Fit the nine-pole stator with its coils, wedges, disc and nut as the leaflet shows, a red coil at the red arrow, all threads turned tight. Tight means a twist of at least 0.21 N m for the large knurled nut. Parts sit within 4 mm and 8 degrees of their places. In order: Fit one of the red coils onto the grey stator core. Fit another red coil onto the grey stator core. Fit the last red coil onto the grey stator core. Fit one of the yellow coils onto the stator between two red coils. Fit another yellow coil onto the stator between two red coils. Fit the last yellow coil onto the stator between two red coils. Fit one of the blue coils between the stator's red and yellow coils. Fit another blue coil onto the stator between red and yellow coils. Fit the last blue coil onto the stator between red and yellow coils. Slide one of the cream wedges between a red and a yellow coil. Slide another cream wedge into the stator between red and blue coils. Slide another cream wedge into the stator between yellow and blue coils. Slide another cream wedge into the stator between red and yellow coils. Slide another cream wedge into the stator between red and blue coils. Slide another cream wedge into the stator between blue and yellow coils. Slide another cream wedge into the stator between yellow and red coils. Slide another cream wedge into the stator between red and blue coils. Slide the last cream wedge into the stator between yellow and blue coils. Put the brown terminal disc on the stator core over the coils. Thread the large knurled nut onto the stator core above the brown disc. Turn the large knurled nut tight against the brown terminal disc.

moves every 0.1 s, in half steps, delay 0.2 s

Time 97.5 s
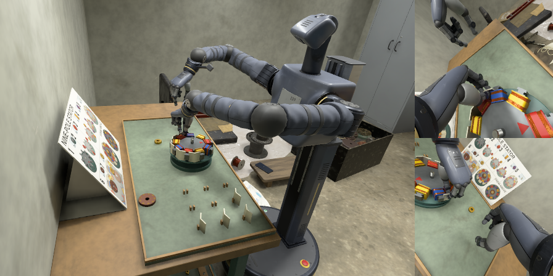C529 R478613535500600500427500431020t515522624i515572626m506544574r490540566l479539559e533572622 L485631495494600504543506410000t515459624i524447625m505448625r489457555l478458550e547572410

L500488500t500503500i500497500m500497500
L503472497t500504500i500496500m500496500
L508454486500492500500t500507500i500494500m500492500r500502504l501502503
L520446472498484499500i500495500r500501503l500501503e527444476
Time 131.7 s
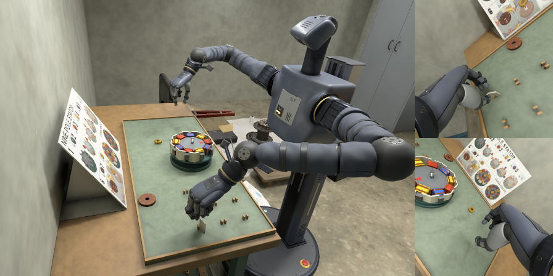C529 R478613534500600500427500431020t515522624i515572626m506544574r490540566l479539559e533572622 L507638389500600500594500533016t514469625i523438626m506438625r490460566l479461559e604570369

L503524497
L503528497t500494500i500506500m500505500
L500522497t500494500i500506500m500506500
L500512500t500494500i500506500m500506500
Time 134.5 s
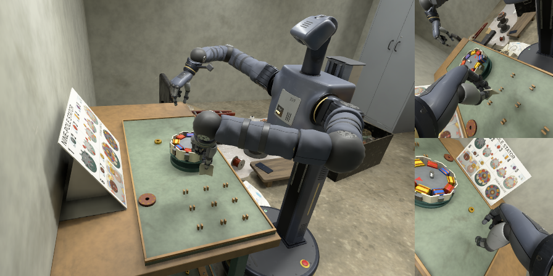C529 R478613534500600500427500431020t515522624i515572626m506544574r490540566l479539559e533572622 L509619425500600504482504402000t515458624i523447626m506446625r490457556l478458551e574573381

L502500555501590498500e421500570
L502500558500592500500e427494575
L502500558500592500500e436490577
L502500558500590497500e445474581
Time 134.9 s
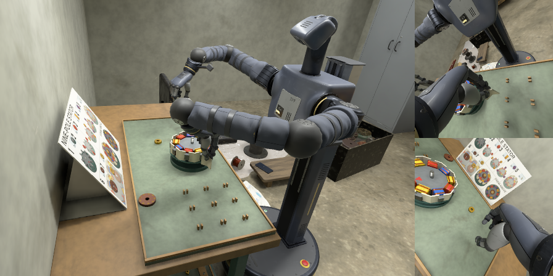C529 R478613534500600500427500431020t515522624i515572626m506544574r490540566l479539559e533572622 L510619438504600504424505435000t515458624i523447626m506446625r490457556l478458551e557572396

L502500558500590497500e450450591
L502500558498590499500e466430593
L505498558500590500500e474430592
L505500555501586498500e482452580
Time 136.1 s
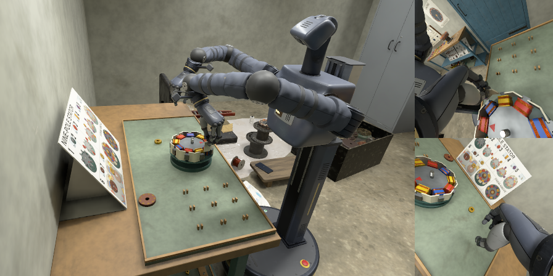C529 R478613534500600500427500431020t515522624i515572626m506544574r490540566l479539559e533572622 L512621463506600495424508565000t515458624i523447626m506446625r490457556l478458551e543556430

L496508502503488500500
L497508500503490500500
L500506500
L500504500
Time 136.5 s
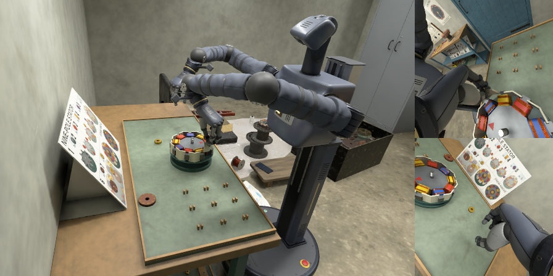C529 R478613535500600500427500431020t515522624i515572626m506544574r490540566l479539559e533572622 L511622463506600496421507561000t515458624i523447626m506446625r490457556l478458551e543558430

L500504500
hold
L500502500
L501504498
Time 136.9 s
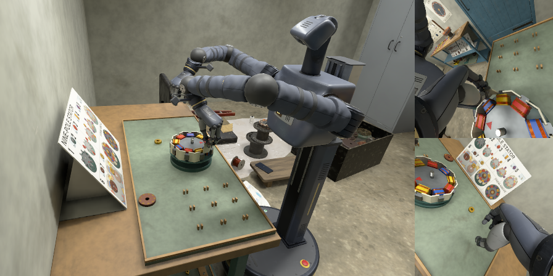C529 R478613535500600500427500431020t515522624i515572626m506544574r490540566l479539559e533572622 L511623463506600497420507560000t515458624i523447626m506446625r490457556l478458551e542558430

L501506498e495514496
Li498509496
L500502500
hold
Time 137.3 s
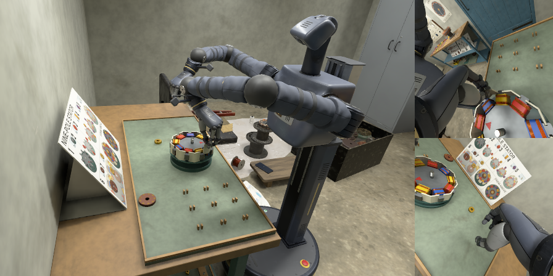C529 R478613535500600500427500431020t515522624i515572626m506544574r490540566l479539559e533572622 L511624463507600497420507560000t515458624i523447626m506446625r490457556l478458551e542560429

hold
L500506500
L500512500502498501500
L500518500
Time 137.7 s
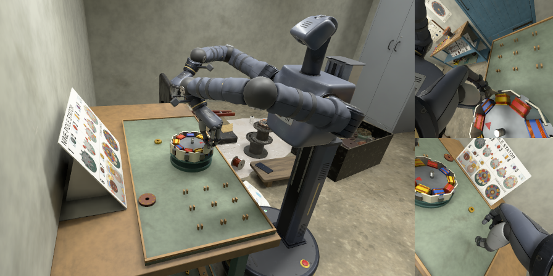C529 R478613535500600500427500431020t515522624i515572626m506544574r490540566l479539559e533572622 L511625463506600497420507560000t515458624i524447625m506446625r490457556l478458551e542560429

L501522498e497518495
L501522498e495520496
L500516500
L500510500
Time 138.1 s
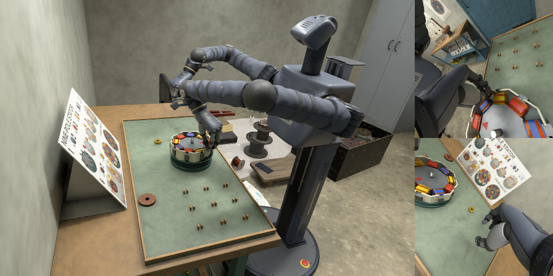C529 R478613535500600500427500431020t515522624i515572626m506544574r490540566l479539559e533572622 L511629463506600498420506559000t515458624i524447625m506446625r490457556l478458551e541564428

L500506500
hold
hold
hold
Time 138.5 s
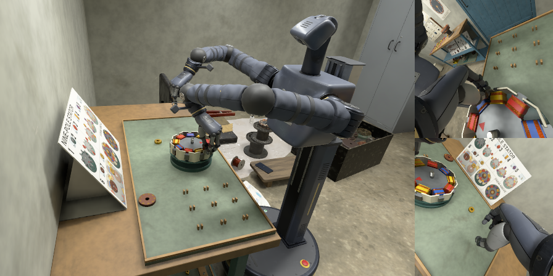C529 R478613535500600500427500431020t515522624i515572626m506544574r490540566l479539559e533572622 L511631463506600498420506559000t515458624i524447625m506446625r490457556l478458551e541565428

L500502500t501493498i499504499m500503499
Lt500501500i500501500m500501500
Lt500501500i500499500m500499500
L500500500t500503500i500497500m500497500
L500490500t500503500i500496500m500496500
L500478500500496500500t500508500i500492500m500492500r500501502l500501501
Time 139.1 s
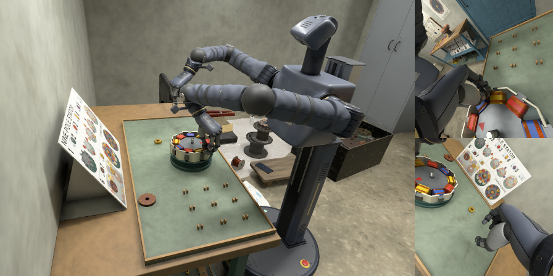C529 R478613535500600500427500431020t515522624i515572626m506544574r490540566l479539559e533572622 L511631463506600498420506559000t515460625i524446626m506445626r490457556l478458551e541565428

L495468493500480500500m500494500r500503503l500500503
L490468487500462500500r500502506l500501503e505486494
L482480478500440500500r500501504l501502506e506494487
L474492472500420500500e507508475
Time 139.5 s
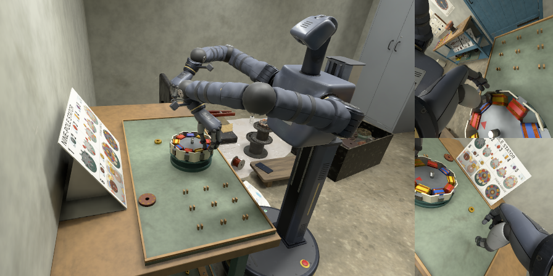C529 R478613535500600500427500431020t515522624i515572626m506544574r490540566l479539559e533572622 L510625462506600498412506547015t514468624i524438626m506437626r490460559l478459554e542562427

L474498469500410500500r500500502l500500503e509516463
L474500469499408502500r500500502l500500502e514516454
L474500469500408503500r500500502e518514445
L474500469500408503500r500500502e525508440
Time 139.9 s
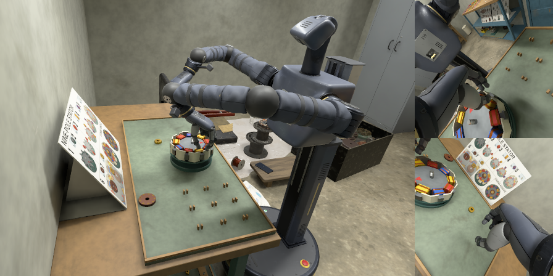C529 R478613535500600500427500431020t515522624i515572626m506544574r490540566l479539559e533572622 L504624456506600501401506485016t515468624i524438626m506437626r490460563l478460558e544565420

L474500469500408500500r500500502e531518433
L473502470500408500500e539526426
L473508470499408502500e545536421
L474510469499408502500e551530423
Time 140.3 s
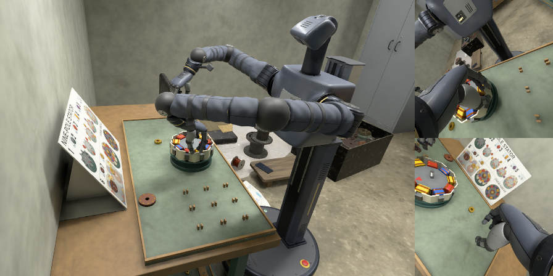C529 R478613535500600500427500431020t515522624i515572626m506544574r490540566l479539559e533572622 L498624450503600504434505425016t515468624i524438626m506437626r490460565l478461559e550569406

L474512469499408502500e555510431
L474514472499408502500e559492440
L473514473499408502500e557486448
L474514472499408502500e555476457
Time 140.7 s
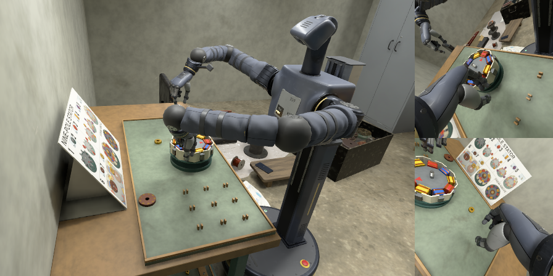C529 R478613534500600500427500431020t515522624i515572626m506544574r490540566l479539559e533572622 L492627443500600504497504400016t515468624i524438626m506437626r490460566l478461559e561572392

L474514472499408502500e547462471
L473516473499410502500e533448488
L474516474497412500500e518430509
L476514478497416500500e500410536
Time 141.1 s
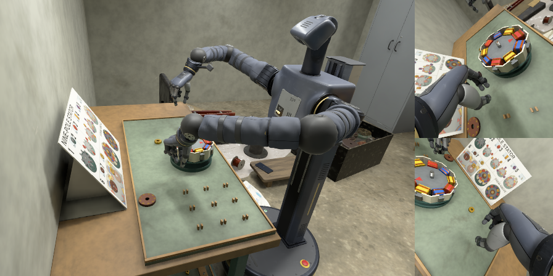C529 R478613534500600500427500431020t515522624i515572626m506544574r490540566l479539559e533572622 L486631437499600502561503421016t515468624i524438626m506437626r490460566l478461559e570564386

L481512482499432502500e487406554
L486508486499450502500e480418563
L488506486497458500500e479434565
L490506487497460500500e481460549
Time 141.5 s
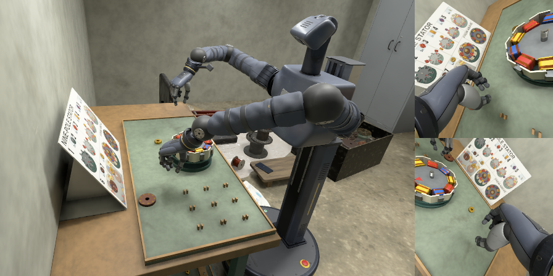C529 R478613535500600500427500431020t515522624i515572626m506544574r490540566l479539559e533572622 L481633433498600502592502462016t515468624i524438626m506437626r490460566l478461559e568547395

L488508486498458499500e486482530
L487510484498452499500e483494525
L484508482500446500500e481504518
L480508484500442500500e479518507
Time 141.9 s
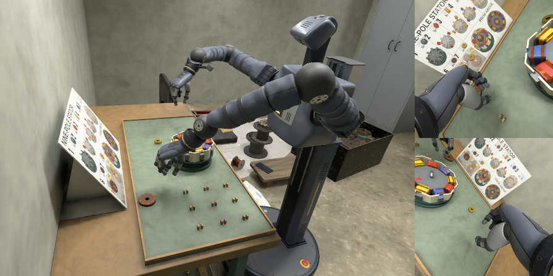C529 R478613535500600500427500431020t515522624i515572626m506544574r490540566l479539559e533572622 L479635429499600500600501493016t515468624i524438626m506437626r490460566l478461559e565542403

L476512478500428500500e473540499
L473514473500414500500e464560500
L471516472500408500500e458574505
L471516472500408500500e450586514
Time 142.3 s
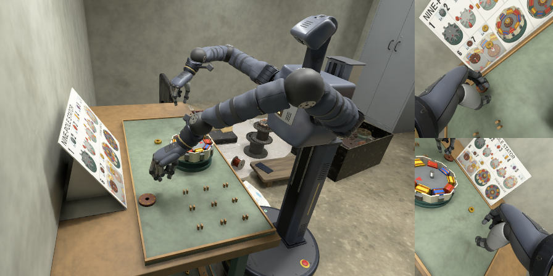C529 R478613535500600500427500431020t515522624i515572626m506544574r490540566l479539559e533572622 L474637425499600499590501544016t515468624i524438626m506437626r490460566l478461559e559549403

L473516470501408498500e447582531
L474518472501406498500e444582550
L476518473501412498500
L476516476501420498500
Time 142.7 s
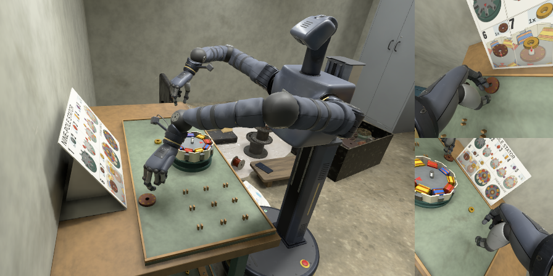C529 R478613534500600500427500431020t515522624i515572626m506544574r490540566l479539559e533572622 L467640418500600500541500591016t515468624i524438626m506437626r490460566l478461559e548567409

L481510482500438500500
L490508490500458500500
L495504493500478500500
L498502496500492500500
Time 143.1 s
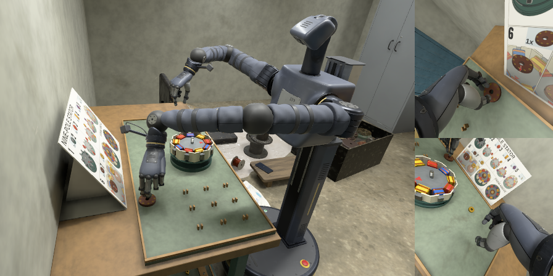C529 R478613535500600500427500431020t515522624i515572626m506544574r490540566l479539559e533572622 L463643414500600501494499600016t515468624i524438626m506437626r490460566l478461559e540578424

hold
hold
L501502498t500501500i500499500
L500502497497500500500t500510500i500491500m500491500
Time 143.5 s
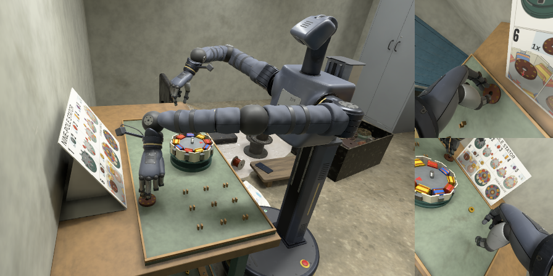C529 R478613535500600500427500431020t515522624i515572626m506544574r490540566l479539559e533572622 L463644414500600501491499600016t515468624i524438626m506437626r490460566l478461559e539580426

L500504497t500518500i500483500m500483500
L500508500500500500500t500524500i500477500m500478500
L500512500m500483500
L500516500i500491499
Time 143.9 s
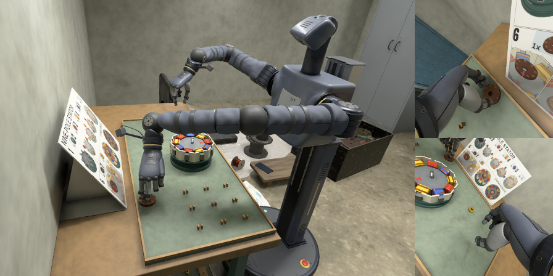C529 R478613535500600500427500431020t515522624i515572626m506544574r490540566l479539559e533572622 L463645413500600500491500600049t515485625i524421626m506421626r490460566l478461559e539581427

L500518500
L502520501
L502516501
L500510500
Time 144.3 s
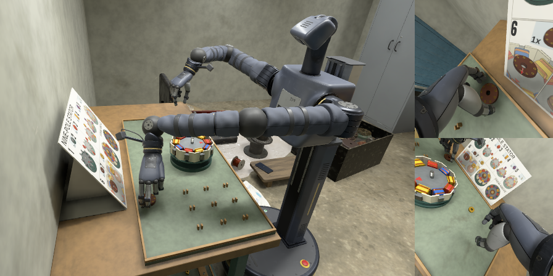C529 R478613535500600500427500431020t515522624i515572626m506544574r490540566l479539559e533572622 L463648413500600500491500600068t514495625i524412625m506412626r490460566l478461559e539583427

hold
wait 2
L500502500t501495500i500506501m500505500
hold
Li500505500m500505500
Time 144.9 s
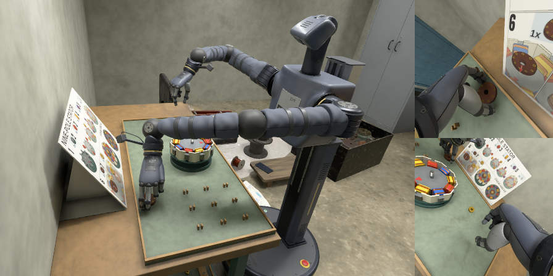C529 R478613535500600500427500431020t515522624i515572626m506544574r490540566l479539559e533572622 L463650413500600500491500600068t514495625i524412625m506412626r490460566l478461559e539584427

Lt500496500i500504500m500505500
Lt500496500i500504500m500505500
Lt500496500i500505500m500505500
Lt500496500i500505500m500506500
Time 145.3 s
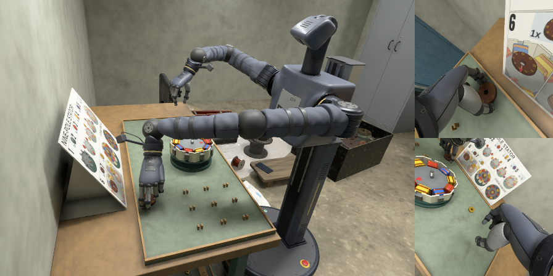C529 R478613535500600500427500431020t515522624i515572626m506544574r490540566l479539559e533572622 L463650413500600500491500600056t515489625i524419626m506418626r490460566l478461559e539584428

Lt500501500i500501500m500506500
Lm500506500
Lt500495499i499503499m500502499
Lt501486498i499507498m500505498r500500498l500500498
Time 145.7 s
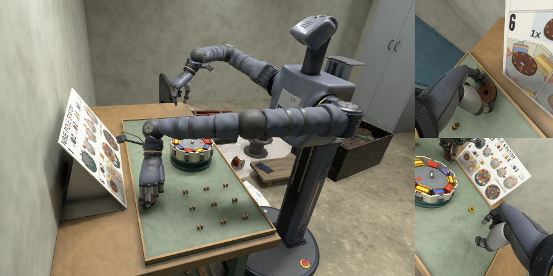C529 R478613535500600500427500431020t515522624i515572626m506544574r490540566l479539559e533572622 L463650413500600500491500600052t515489625i524422626m506423626r490460566l478461559e539584428

L502500501t501478497i499510498m500508497r500500497l501500497
L503488503t501479497i499511499m500510498
L505470507t501479497i499511499r500500497l501499498
L514444527500496500500m499510498r500500497l500500498
L527422555500494500500i499511498l500500498
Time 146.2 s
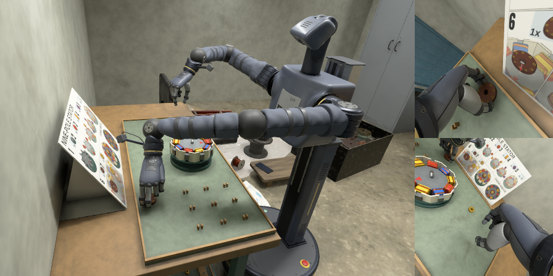C529 R478613535500600500427500431020t515522624i515572626m506544574r490540566l479539559e533572622 L464648414500600500491500600048t515486624i524423625m507423625r490460563l479461556e539582426

L540406581500494500500r500500497l500500498
L548404597500492500500e509430505
L553416604500490500500r500499497l500499498e506438518
L553436607501490498500e504450527
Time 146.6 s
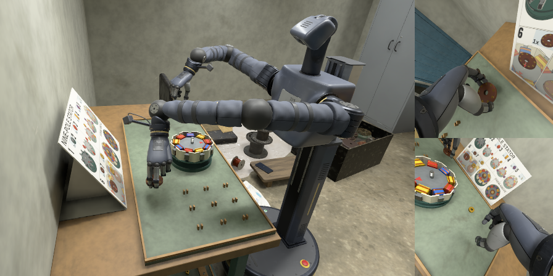C529 R478613535500600500427500431020t515522624i515572626m506544574r490540566l479539559e533572622 L470632427500600500487500599048t515486624i524424625m506423625r490460559l479460554e541568424

L553462607501490498500e494488526
L553482607501490498500r499499499l500499499e489512527
L553496607501490498500e489504540
L551500605501490498500e493484553
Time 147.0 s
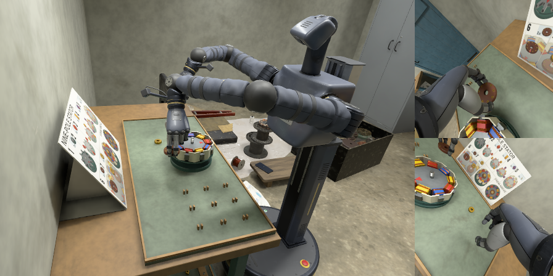C529 R478613535500600500427500431020t515522624i515572626m506544574r490540566l479539559e533572622 L482620450499600499480500598048t515486624i524424625m506423625r490459557l478459552e541564429

L548504597501492498500r500499499e493482556
L542506582501492498500e494492549
L529508554e495498535
L514510527501498498500
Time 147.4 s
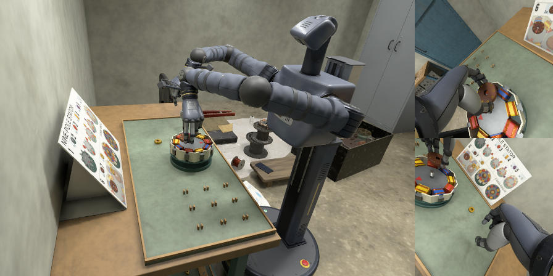C529 R478613535500600500427500431020t515522624i515572626m506544574r490540566l479539559e533572622 L492620471499600500473500596048t515486624i524424625m506423625r490458556l478458551e540561440

L505506509
hold
L502500501
hold
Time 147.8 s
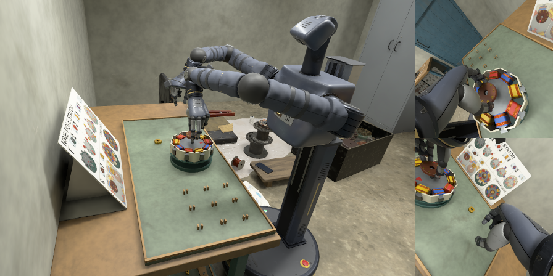C529 R478613535500600500427500431020t515522624i515572626m506544574r490540566l479539559e533572622 L495621477500600500472500596048t515486624i524424625m506423625r490458556l478458551e539561443

hold
L498502499
L498504496
L500508497
L501512498
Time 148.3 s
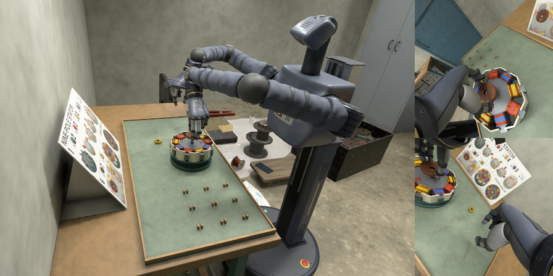C529 R478613535500600500427500431020t515522624i515572626m506544574r490540566l479539559e533572622 L495622477500600500472500596048t515486624i524424625m506423625r490458556l478458551e539562443

L500518500
L500522500e494522498
L500524500e494528495
L501524498e495522496
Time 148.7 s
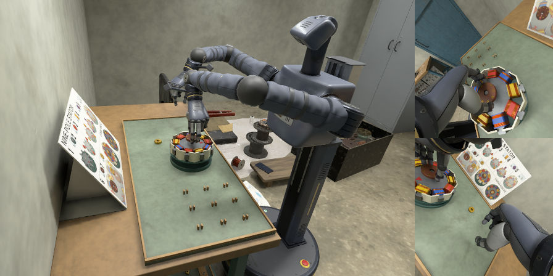C529 R478613535500600500427500431020t515522624i515572626m506544574r490540566l479539559e533572622 L495626477500600500472500596048t515486624i524424625m506423625r490458556l478458551e539564442

L500516500e498512499
L500510500e497510500
hold
hold
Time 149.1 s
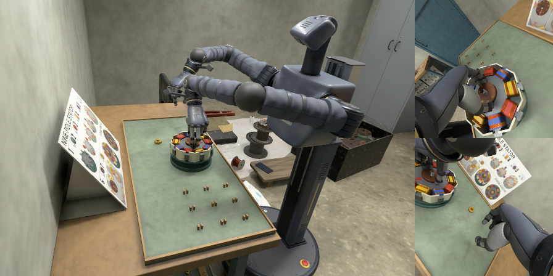C529 R478613535500600500427500431020t515522624i515572626m506544574r490540566l479539559e533572622 L495630477500600500472500596048t515486624i524424625m506423625r490458556l478458551e538568442

hold
Rt500499501i500501500m500500501
Rt500492502i501510502m499501510
Rt500480502i503521502m498514535
Rt500472499i506527499m499537547
Rt501474497i506521497m499557537
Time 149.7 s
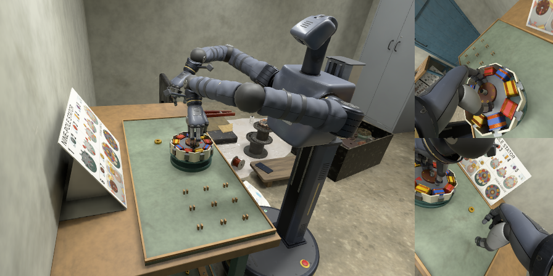C529 R478613535500600500427500431028t515517626i515579627m506543581r490540566l479539559e533572622 L495630477500600500472500596048t515486624i524424625m506423625r490458556l478458551e538568442

Ri506513497m502548516
Rt500493498m502528502
hold
hold
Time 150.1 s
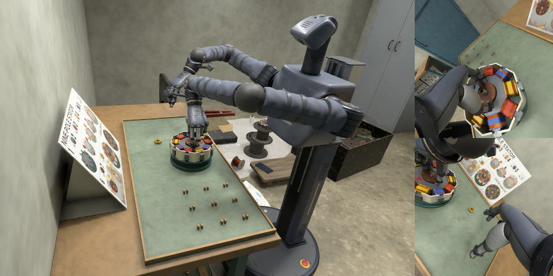C529 R478613535500600500427500431096t515489623i523604625m506601626r490540566l479539559e533572622 L495630477500600500472500596048t515486624i524424625m506423625r490458556l478458551e538568442

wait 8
Rt500509501i500493501m500496499 L500502500t501484498i499508499m501507498
Rt500517501i500485501m500488499 Lt500495500i500503500m500502500
Rt500515501i500486501m500488500 Lt500501500i500499500m500499500
Rt500513500i500488500m500487500 L500500500t500502500i500498500m499498500
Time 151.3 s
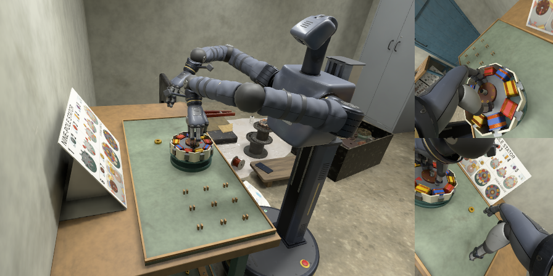C529 R478613535500600500427500431094t515493624i524601625m506603625r490540566l479539559e533572622 L495630477500600500472500596048t515487624i524424625m506423625r490458556l478458551e538568442

Rt500514500i500488500m500487500 L501488498t500503500i500497500m500497500
R498500499t500507500i500489500m500488500 L502472494500502500500t500504500i500496500m500496500
R495500491500504500500t500506500i500495500m500489500 L506444477500510500500t500504500i500493500m500494500r500500503l500501502e513454477
R486502479500508500500t500503500i500495500m500495500 L511426455500522500500t500502500m500495500r500501504l501503503e525434453
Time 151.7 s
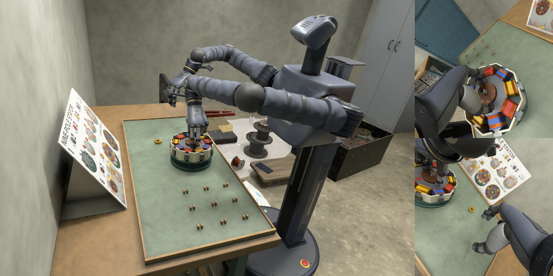C529 R478613535500600500427500431057t515512624i524583626m506586625r490540566l479539559e533572622 L495628476500600500472500596054t515490624i524421625m506420625r490458556l478458551e538567441

R474514462500514500500i500497500m500496500 L516434426500534500500r500502507l501502505e540424425
R463528444500522500500t500501500i500498500m500499500 L522456405500546500500t500499500r500500504l500501503e556416411
R455542435500526500500t500508499i500496499m500495499r500500499l500500499 L524478394500550500500r500500504l500500502e566426402
R451552433500528500500t500502500i500498500m500499500r501500500l501500500 L524492391500552500500r500500502l500500502e570456394
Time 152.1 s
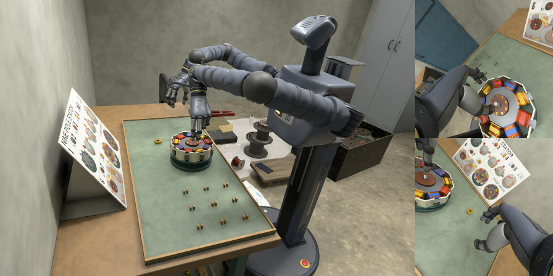C529 R473615529500600500422500438047t515516624i524577626m506578625r490540566l479539559e525568615 L498615465500600500491500600063t515493624i524415625m506415625r490459562l479461556e546551426

R451556433500528500500t500499500i500501500r500500501 L525500392501552498500r500500502e575482388
R453558434502526501500r500500501l500500501 L525500392498552499500r500500502l501500502
R460558445502522501500t500498500i500501500 L524500394500552500500
R470558458499518502500 L524500394500552500500r500501501l500500501
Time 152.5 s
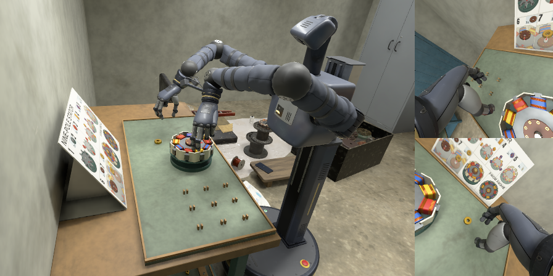C529 R463626515501600500411501454043t515518624i524576625m506576625r490540566l479539559e512565598 L503613441500600500530500595062t515492624i524415625m506415625r490459565l478461558e563545402

R482556475499512502500 L527498393500550500500l500500501
R493550489 L527498393500550500500
R500538497 L526500395499552502500
R500524500 L526500395499552502500
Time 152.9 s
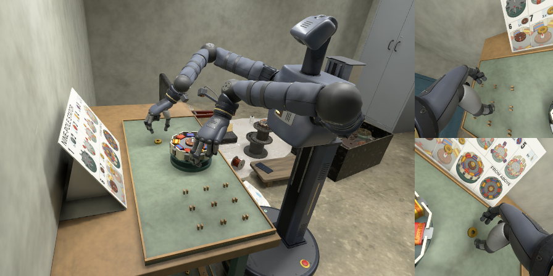C529 R457639507501600500406501465045t515517624i524577625m506576625r490540566l478539560e506569589 L508613418500600501564499577062t515492624i524415625m506415625r490460566l479461559e586551380

R499510502 L525498392498552499500
L525500392498552499500
L525500392499552502500e592544481
L525500392499552502500
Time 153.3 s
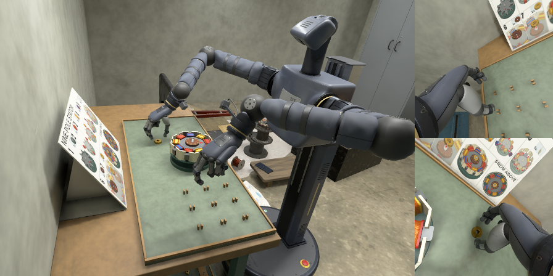C529 R457643507500600500406500465045t515517624i524577625m506576625r490540566l478539560e505571589 L513613395501600500589499547062t515492624i524415625m506415625r490460566l479461560e610564370

L524498396500552500500
L522500405500548500500
L515500430499536502500
L509500456497522500500
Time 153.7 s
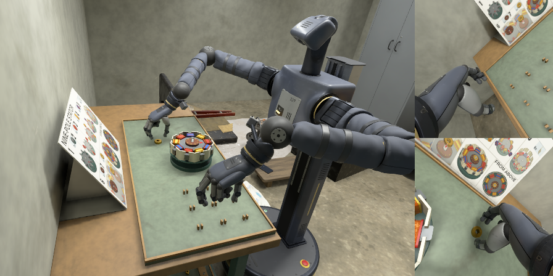C529 R457643507500600500406500465045t515517624i524577625m506576625r490540566l478539560e505571589 L518613372500600501599500510062t515492624i524415625m506415625r490460566l479461560e622571368

L505500481498512499500
hold
L500498500
hold
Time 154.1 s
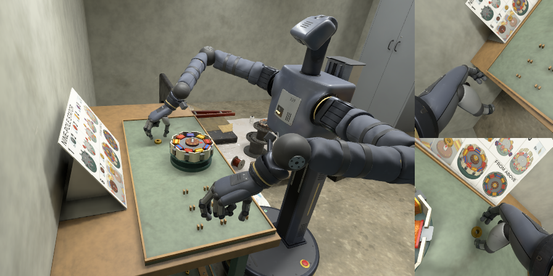C529 R457643507500600500406500465045t515517624i524577625m506576625r490540566l478539560e505571589 L520613364500600500600500495062t515492624i524415625m506415625r490460566l479461560e623572368

R500504500t500504500i500496500m500496500
R500518500t500505500i500495500
R502534501500502500500t500505500i500495500m500495500
R500532500t500504500i500495500m500496500
